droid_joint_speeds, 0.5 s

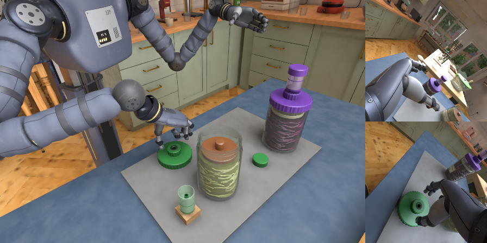R joints 35 52 -46 117 68 -63 -12, 455 -158 79, 0 0 -100, 49 87 0, 68, tips 15 5 125, 24 88 126, 6 88 125, -10 40 66, -21 39 59. L joints 19 21 23 120 64 -74 59, 544 261 330, 37 -91 -19, -93 -38 2, 96, tips 15 12 123, 21 -106 124, 4 -106 125, -13 -107 122, -28 -104 102. Torso joints 699. Base. Camera 737 -572 498, -42 70 -58, 88 47 -6

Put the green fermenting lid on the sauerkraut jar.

[-0.10, -0.03, -0.05, -0.09, -0.08, 0.12, -0.08, 0.43, 0.000, 0.014, 0.000, 0.000, -0.010, 0.000, 0.000, -0.018, 0.000, 0.000, 0.000, 0.000, 0.000, 0.000, 0.000, 0.00, 0.00, 0.00, 0.00, 0.00, 0.00, 0.00, 0.00, 0.000, 0.000, 0.000, 0.000, 0.000, 0.000, 0.000, 0.000, 0.000, 0.000, 0.000, 0.000, 0.000, 0.000, 0.000, 0.000, 0.000, 0.000, 0.000]
